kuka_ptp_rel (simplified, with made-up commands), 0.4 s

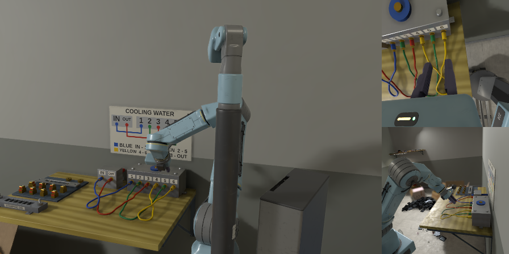R joints -101 -41 -101 122 -114 83 -89, 466 -270 183, 23 -60 -77, -94 -34 -1, 26. Torso joints 538. Base. Camera -356 754 636, 55 -81 -20, -82 -57 2

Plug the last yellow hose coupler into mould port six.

END
